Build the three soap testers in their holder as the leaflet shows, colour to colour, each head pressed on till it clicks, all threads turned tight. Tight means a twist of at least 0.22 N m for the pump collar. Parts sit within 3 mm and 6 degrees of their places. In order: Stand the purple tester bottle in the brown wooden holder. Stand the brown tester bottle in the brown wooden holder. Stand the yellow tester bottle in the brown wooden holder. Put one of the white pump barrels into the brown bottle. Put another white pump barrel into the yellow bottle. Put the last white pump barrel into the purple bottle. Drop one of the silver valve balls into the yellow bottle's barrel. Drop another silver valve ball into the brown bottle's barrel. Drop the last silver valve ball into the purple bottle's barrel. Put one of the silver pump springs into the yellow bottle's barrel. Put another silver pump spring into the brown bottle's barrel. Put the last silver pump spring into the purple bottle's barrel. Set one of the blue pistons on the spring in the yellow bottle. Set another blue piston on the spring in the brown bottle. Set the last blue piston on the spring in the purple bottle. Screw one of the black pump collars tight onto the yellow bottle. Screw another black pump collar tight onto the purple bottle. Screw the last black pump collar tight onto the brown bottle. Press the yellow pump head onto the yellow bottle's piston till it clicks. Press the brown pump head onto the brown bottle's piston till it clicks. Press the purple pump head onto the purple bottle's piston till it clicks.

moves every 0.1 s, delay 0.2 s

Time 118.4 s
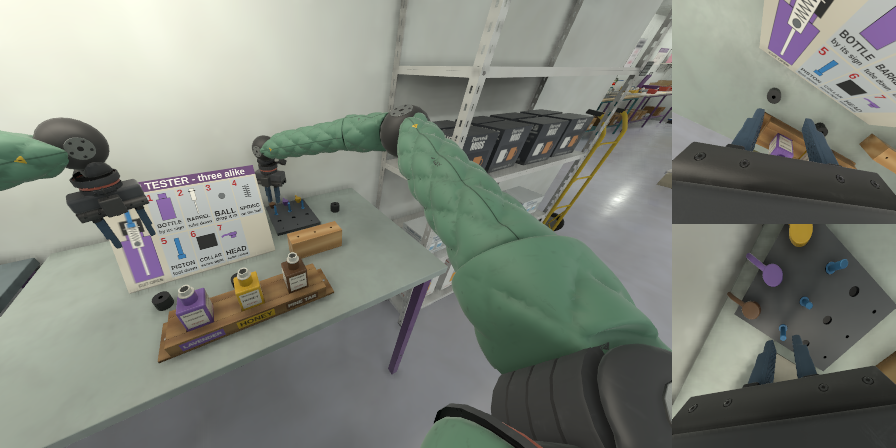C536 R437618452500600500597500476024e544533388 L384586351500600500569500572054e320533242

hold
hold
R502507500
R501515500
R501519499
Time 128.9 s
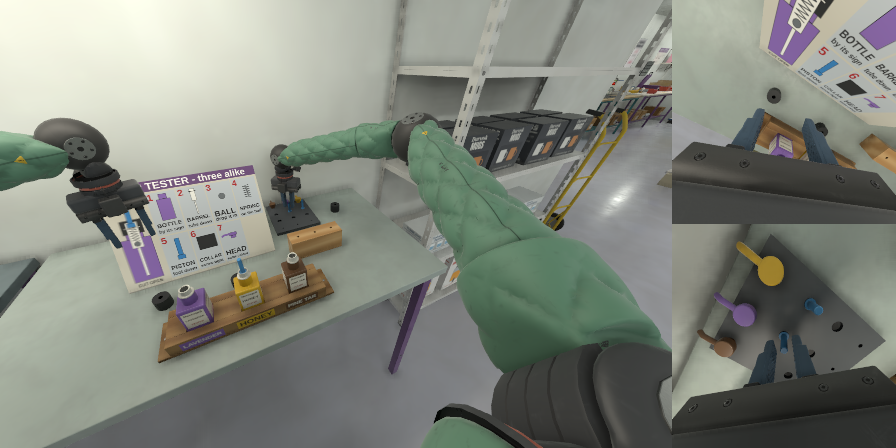C536 R450627459500600500597500476022e552537389 L383586351500600500569500572054e320533242

hold
R501499499500500500497
hold
hold
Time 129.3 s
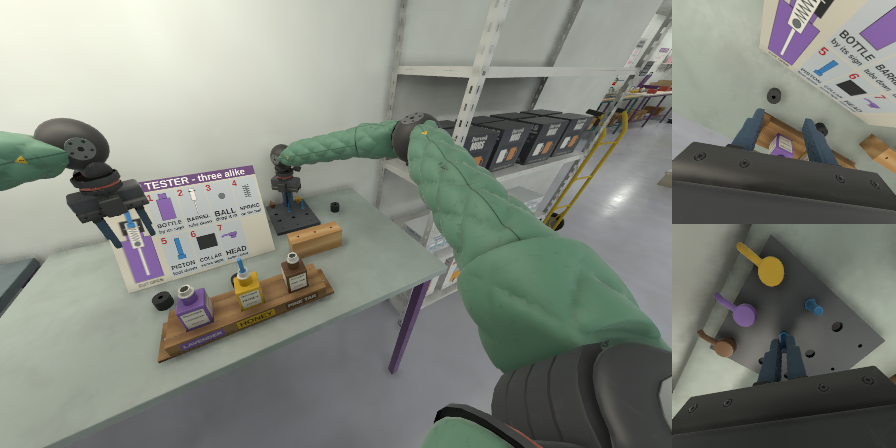C536 R450627459500600500597500476008e552537389 L383586351500600500569500572054e320533242

hold
R501487500
R502476497
R505466483
R508464467
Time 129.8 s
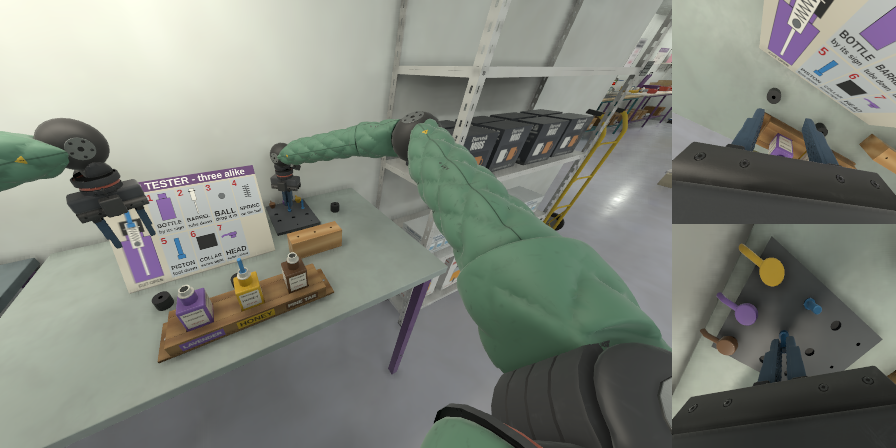C536 R450626459501600500597499476008e552536389 L383586351500600500569500572054e320533242

R511466455
R513473447e524480494
R513477442
R512479443
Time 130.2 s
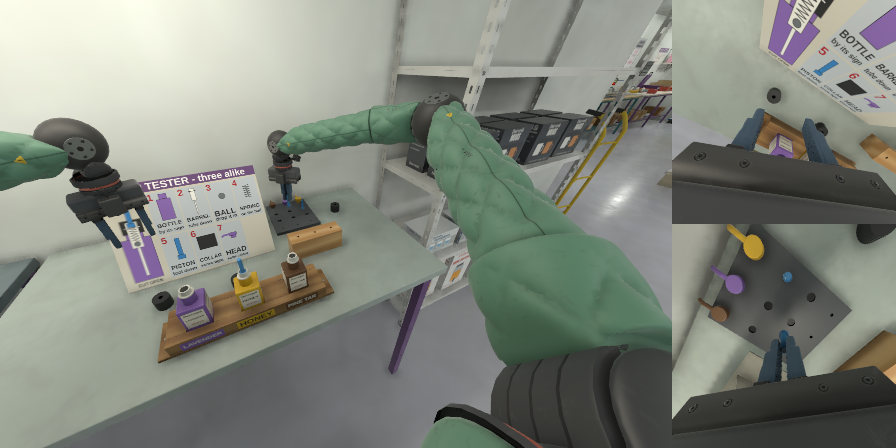C536 R453611444500600500597500476008e562526387 L384586351500600500569500572054e320533242

R513481443
R514480440e521486492
R514481440e518486492
R514481439e517487492
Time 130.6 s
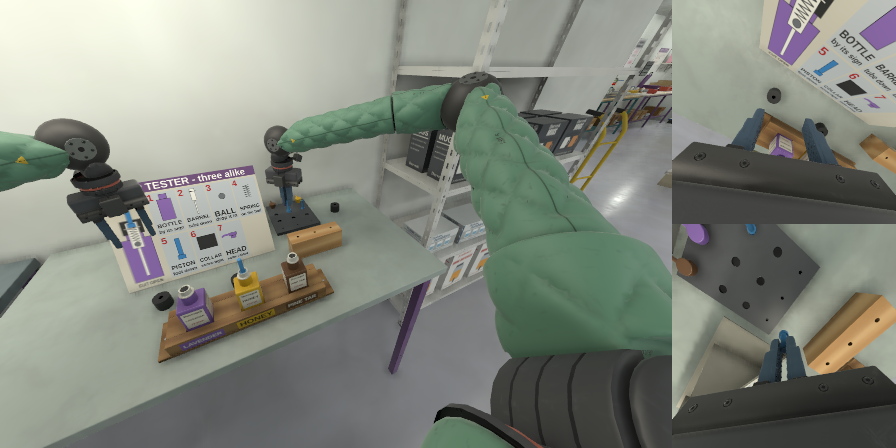C536 R458603421500600501597500476008e575517383 L383586352500600500569500572054e320534242

R514482440e515489493
R513483441e513490493
R513483439e512490493
R513485440e510490493
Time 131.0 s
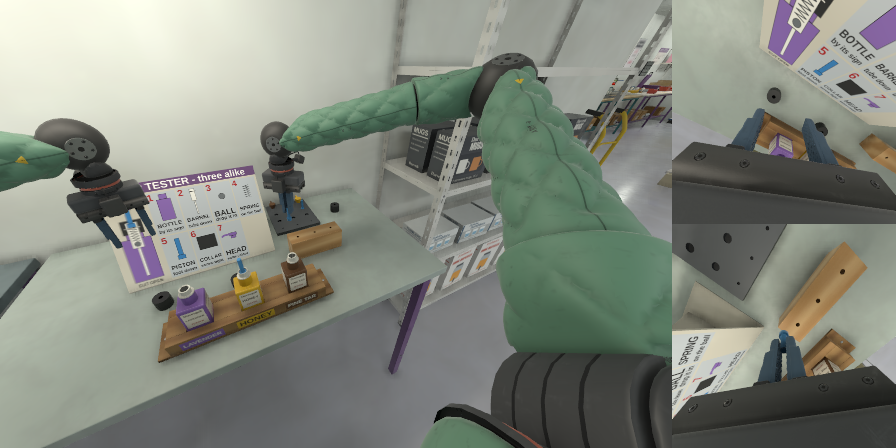C536 R464595396500600501597500476008e585510379 L383586352500600500569500572054e319534242

R513486440e508491494
R513487441e506490494
R512490445e503491495
R511495453e500494497
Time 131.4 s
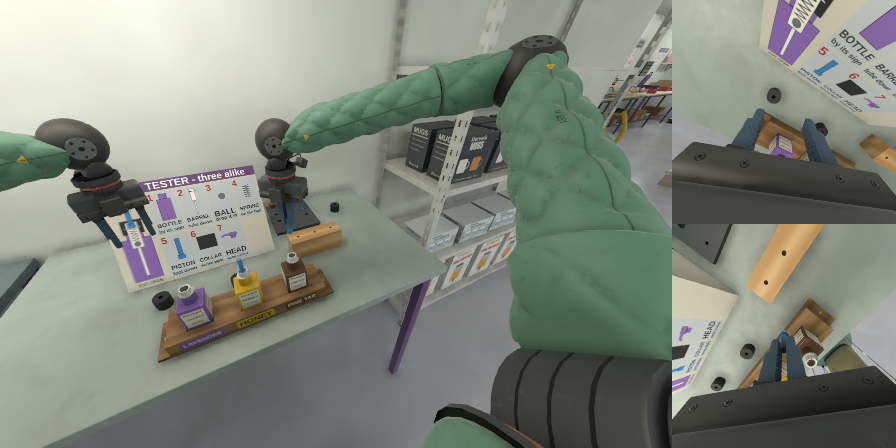C536 R469590374500600501597500476008e592504375 L383586352500600500569500572054e320534243

R507502468
R504507483
R502507493
hold
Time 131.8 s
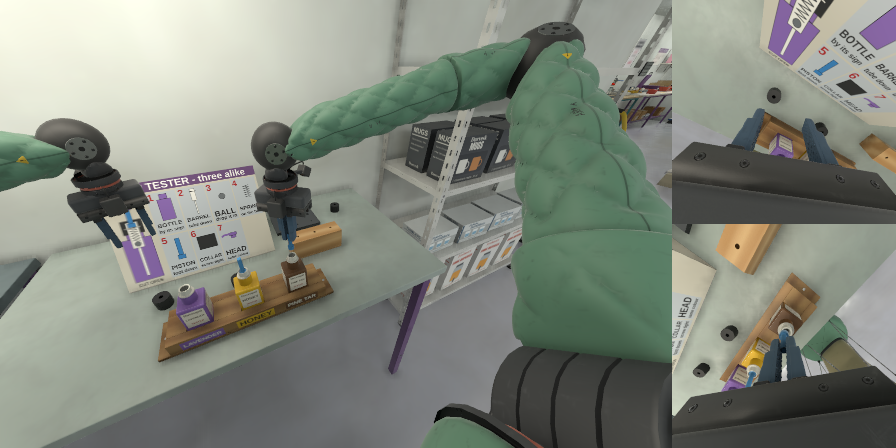C536 R473588355500600500597500476008e594500372 L383586352500600500569500572054e319534243

hold
hold
hold
hold
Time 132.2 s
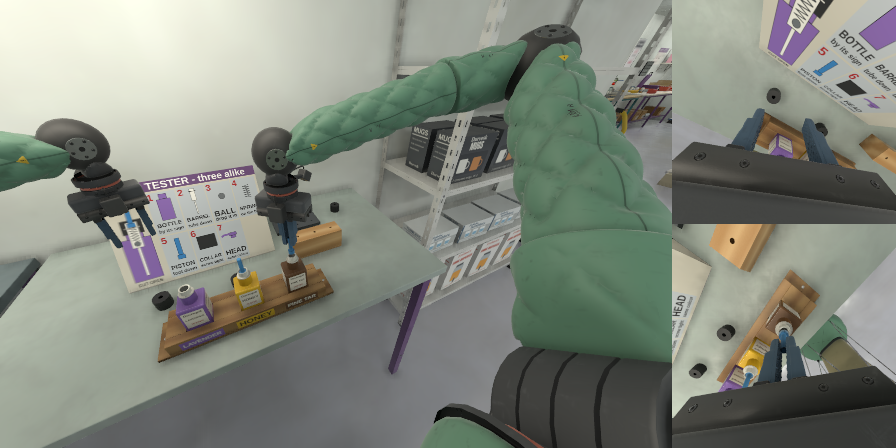C536 R473590354500600500597500476008e593501372 L383586352500600500569500572054e320534243

hold
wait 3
R500499499
hold
hold
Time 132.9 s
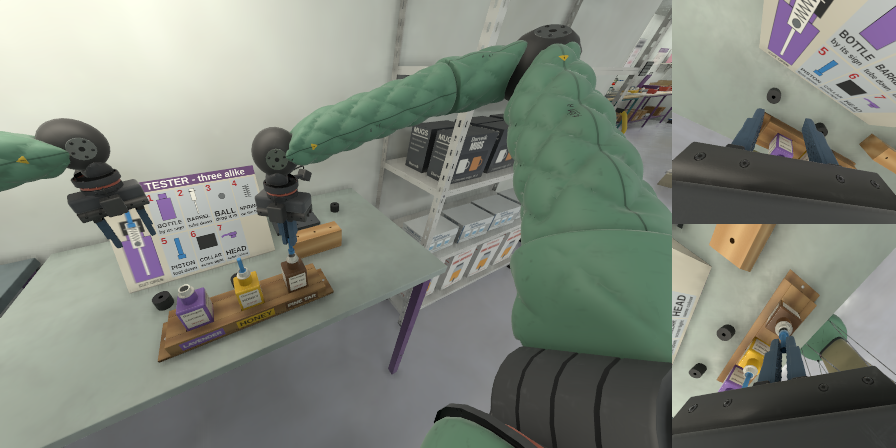C536 R473590354500600500597500476008e593501373 L383586352500600500569500572054e320534243

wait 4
R501503499
R502507499
R502509499
R501509499
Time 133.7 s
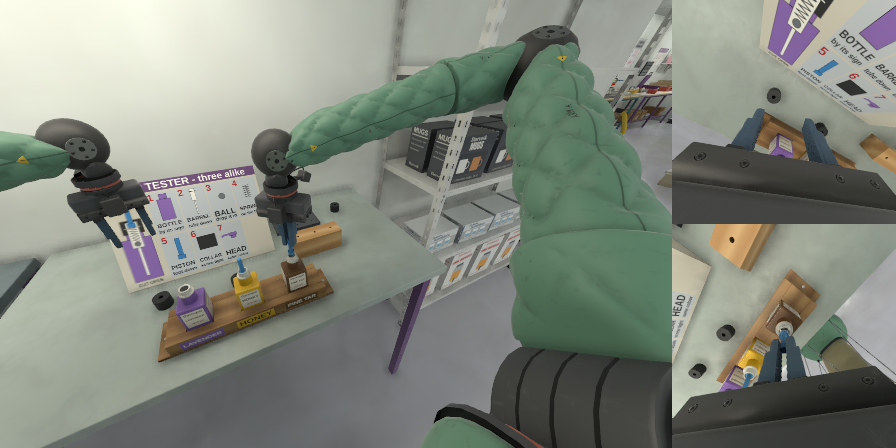C536 R473590354500600500597500476008e593501373 L383586352500600500569500572054e320534243

R501506498
R501502499
hold
hold
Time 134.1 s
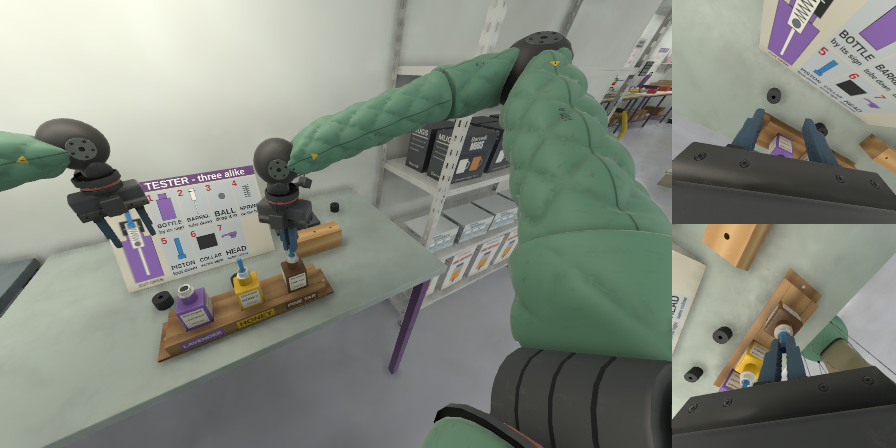C536 R473595354500600500597499476008e592503374 L383586352500600500569500572054e320534243

R501498499500500501512
hold
R501499499
hold
